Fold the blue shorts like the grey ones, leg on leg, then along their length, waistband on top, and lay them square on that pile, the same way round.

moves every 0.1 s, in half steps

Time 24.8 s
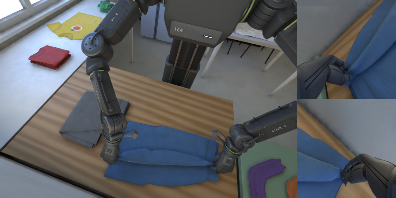C553 R476663290507597522470524408000t514539604i517553605m504549606r489544602l477547592e456585369 L585667286507597522530477592001t515464604i519448605m502453605r489455603l477455592e640565317

R491540477504500499500 L499516496507500498500
R492534481504500499500 L499514496
R495524488
hold
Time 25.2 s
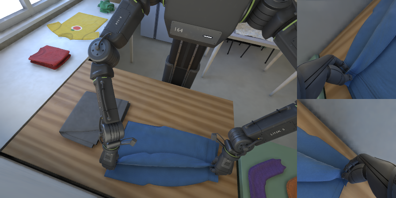C553 R475669287508597525470526408000t514539604i517553605m504549606r489544602l477547592e463587365 L584669285508597524530475592001t515464604i519448605m502453605r489455603l477455592e637566315

hold
hold
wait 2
Rt503528482i500483493m500490495r500502500l500501500 Lt502470482i498517493m502508496r500499500l499498500
Rt501509494i500495498m499501498r500509501l499507501 Lt500489494i499505498m502498499r500492500l499493501
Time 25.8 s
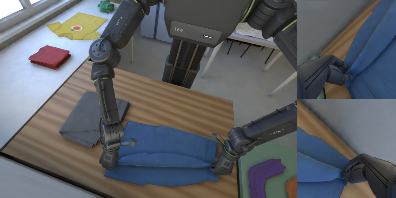C553 R475669287508597525470526408000t514539604i518553605m504549606r489545602l477547592e464587364 L584669285508597524530475592001t515464604i518448605m502453605r489455603l477455592e637566315

Rt499483501i500508500m499512500r500518501l499515501 Lt498514500i499491500m501488500r500482500l499484501
Rt498475501i499513500m500513499r500515500l501517500 Lt497524501i500487500m500484500r501485500l500482500
Rt498472501i500514501m500514500l501512499 Lt497526501i500486500m500484500l501489499
Rt499485500i500507500m500507500r500506499l501507499 Lt499515500i500493500m500492500r500493499l501493499
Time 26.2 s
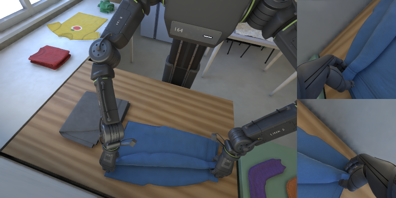C553 R475669287508597525470526408033t513517605i518564605m503562605r489561602l477564593e464587364 L584669285508597524530474592034t513483605i518436605m503437605r490439603l476437592e637566315

Rt500495500 Lt500504500l501496499
Rt500501500i500499500 Li500501500
Rt500501500 Lr500499500l500498500
Lt500499500
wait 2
R499498502496500501500 L500498500498500499500
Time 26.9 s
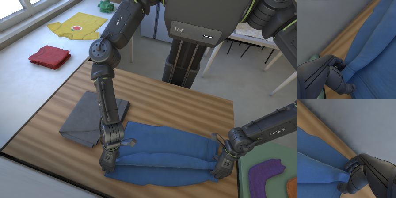C553 R475669287508597525470526408040t512513604i518565605m503565605r489565602l477567592e464587364 L584669285508597524530474592040t512487605i518434605m503434605r489434602l477432592e637566315

R499498498491500502500 L499498496493500502500
R496498493486500505500 L496498491486500505500
R495498488482500506500 L495498488480500507500
R494498484477500509500 L494498484477500509500
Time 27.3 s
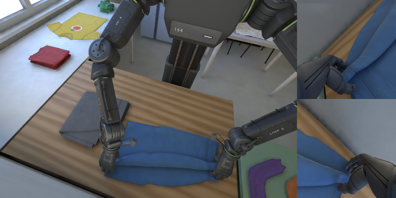C553 R474669285506598519470520407040t512513604i518565605m503565605r489565602l477567592e463588365 L584669283506598519531480593040t512487605i518434605m503434605r489434602l477432592e638567316

R493498480475500508500 L493500480475500508500
R491498477475500508500 L491498477475500508500
R491496477475500508500 L491498477475500508500
R493494480480500507500 L490494477480500507500
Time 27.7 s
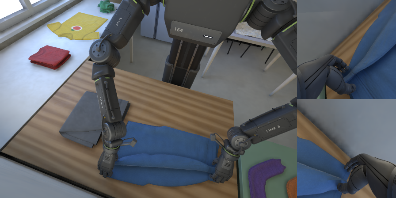C553 R473669281502600506469507405040t512513604i518565605m503565605r489565602l477567592e463589366 L583669279502600506531493595040t512487605i518435605m503434605r489434602l477432592e640571319

R494490482484500504500 L490492475486500505500
R496482484e501490488 L491484477
R495474486e497484489 L492472481
R496460491 L497460489
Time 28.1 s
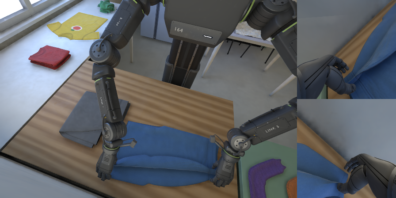C553 R472667278500600500469500405040t512513604i518565605m503565605r489565602l477567592e463588366 L581667275500600500531500595040t512487605i518435605m503434605r489434602l477432592e640572319

R498448499500500500500 L499446498
R500434506 L501434504e521458497
R503426513 L503426513e527456501
R505424520 L505424520e530454504
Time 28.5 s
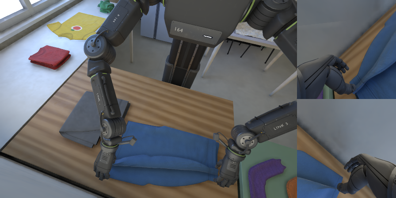C553 R472658278500600500469500405040t512513604i518565605m503565605r489565602l477567592e458585367 L581658275500600500531500595040t512487605i518435605m503434605r489434602l477432592e643566319

R508426527 L508428527
R508440527 L508442525
L506462518
hold
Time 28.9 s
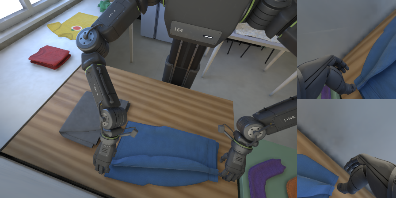C553 R473648281500600500469500405040t512513604i518565605m503565605r489565602l477567592e452581371 L582648278500600500531500595040t512487605i518435605m503434605r489434602l477432592e648561321

hold
hold
R499498502
hold
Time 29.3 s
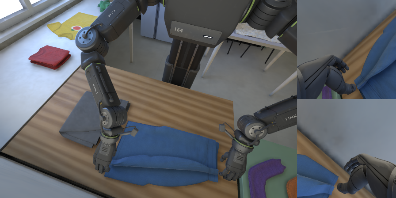C553 R473648281500600500469500405040t512513604i518565605m503565605r489565602l477567592e452581371 L582648278500600500531500595040t512487605i518435605m503434605r489434602l477432592e649560321

R508498510 L495500511
R521502522502500499500 L490502524502500499500
R536506536505500497500 L479508540504500499500
R550510548507500498500 L471510555509500498500
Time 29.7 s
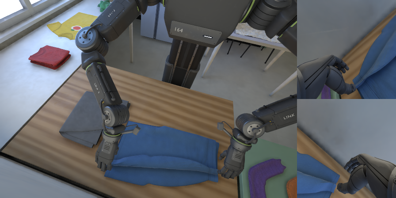C553 R475648284500600501469501405040t512513604i518565605m503565605r489565602l477567592e451582372 L581648281501600501531499595040t512487605i518435605m503434605r489434602l477432592e648561321

R562512557509500498500e499510510 L466514568509500496500
R570512566509500496500e501512511 L462514575511500497500
R576514572511500497500e504514509 L460516581512500495500
R582514575512500495500e506518510 L457518586514500495500
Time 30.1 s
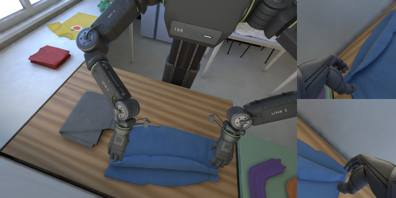C553 R485650293502600505469506405040t512513604i518565605m503565605r489565602l477567592e451583374 L576651292502600507531493595040t512487605i518435605m503434605r489434602l477432592e645564319

R583516577512500495500 L455518585514500495500
R585516578512500495500 L455518587514500495500e457524483
R583516579511500497500 L457516584511500497500
R581516577511500497500 L461516579511500497500
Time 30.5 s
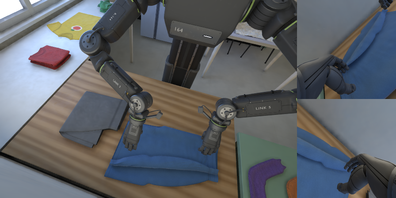C553 R498653305504599511469512406040t512513604i518565605m503565605r489565602l477567592e452587376 L569654305505599514531486594040t512487605i518435605m503434605r489434602l477432592e639568317

R578514574511500497500 L465514571511500497500
R573512569511500497500 L469512562509500496500
R566512563509500496500 L475510547507500498500
R558510554509498496500e519518497 L486506531
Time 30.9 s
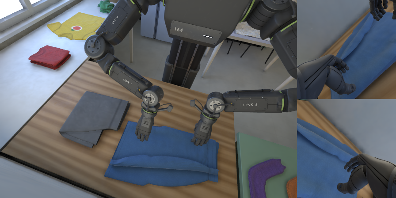C553 R510655316505598517469518407040t512513604i518565605m503565605r489565602l477567592e456592377 L564656315506598519530480593040t512487605i518435605m503434605r489434602l477432592e634572316

R545508543
R528504526 L498500508
hold
R505500505
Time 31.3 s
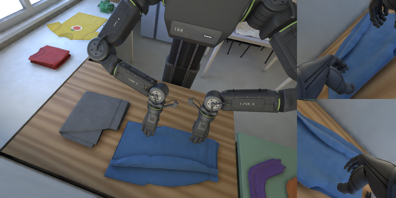C553 R515656321506598519470521407040t512513604i518565605m503565605r489565602l477567592e457593377 L563656317506598520530480593040t512487605i518435605m503434605r489434602l477432592e633573316

hold
hold
hold
Lt513494500i500491500m500497501r500499500
Lt535476494i502473496m500483502r499490501l499497499
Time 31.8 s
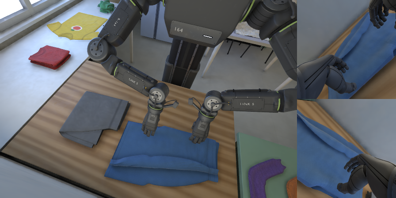C553 R516656322507598520470521407040t512513604i518565605m503565605r489565602l477567592e457593377 L563656317506598520530479593041t520484605i518429605m503432606r489433602l477432592e633573316

Lt544458480i503455484m500463498r498470497l496491498
Lt530446467i504460480m500451487r497455487l492476490
Lt503447462i502477485m501461483r497461483l492471484
Lt488465474i501491492m501479487r498479487l494477484
